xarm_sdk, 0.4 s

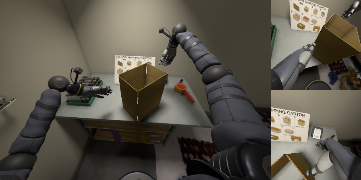R 667 -422 1103, -6 44 -90, 59 -71 -39, 90, tips 15 -6 124, 21 99 126, 4 99 125, -13 100 122, -28 99 105. L 507 13 1017, -55 -58 -60, -83 43 35, 30, tips 55 -104 74, 27 -144 97, 4 -153 102, -17 -145 97, -40 -120 88. Base. Head -19 41. Camera 130 -28 1397, 71 -24 -66, -33 -95 0
right.set_servo_cartesian([667.4, -422.1, 1102.9, -156.6, -12.7, 34.1])
right.set_gripper_position(798)
right.move_thumb(15.2, -6.1, 124.2)
right.move_index(21.0, 98.9, 125.8)
right.move_middle(4.0, 99.3, 125.3)
right.move_ring(-12.9, 99.9, 121.7)
right.move_little(-27.9, 99.2, 105.1)
left.set_servo_cartesian([507.0, 12.8, 1016.8, 149.4, -46.0, -94.1])
left.set_gripper_position(263)
left.move_thumb(55.5, -103.7, 74.3)
left.move_index(26.7, -143.7, 96.8)
left.move_middle(4.1, -153.1, 102.0)
left.move_ring(-17.4, -144.7, 97.1)
left.move_little(-39.5, -120.5, 88.4)
base.move(0.0, 0.0, 0.0)
head.move(-19.0, 41.4)

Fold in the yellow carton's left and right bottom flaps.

right.set_servo_cartesian([660.0, -381.7, 1113.2, -163.2, -5.0, 32.8])
right.set_gripper_position(794)
right.move_thumb(15.2, -6.0, 124.3)
right.move_index(21.0, 98.8, 125.8)
right.move_middle(4.1, 99.0, 125.1)
right.move_ring(-12.8, 100.1, 121.7)
right.move_little(-27.9, 98.6, 104.9)
left.set_servo_cartesian([507.2, 22.5, 1029.5, 173.5, -32.7, -130.7])
left.move_thumb(54.9, -103.7, 74.7)
left.move_index(26.7, -143.8, 96.6)
left.move_middle(4.1, -153.0, 102.0)
left.move_little(-39.6, -122.9, 84.9)
